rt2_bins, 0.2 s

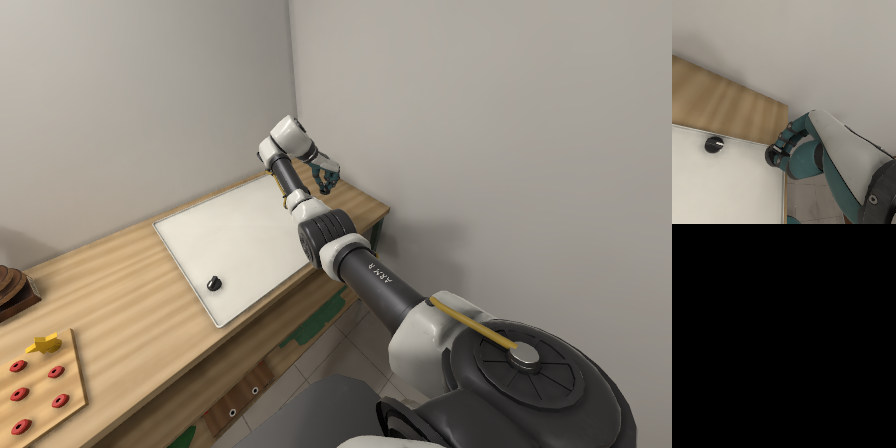R 622 -406 164, -1 0 -100, -16 -99 0, 6, tips 15 37 124, 24 58 125, 6 58 126, -10 43 55, -22 42 51. Base. Head -36 41. Camera 93 -56 611, 57 -43 -70, -58 -81 3

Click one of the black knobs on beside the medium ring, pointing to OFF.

0 128 128 128 128 128 128 255 128 128 128 128 128 128 128 128 128 128 128 128 128 128 128 125 150 130 128 128
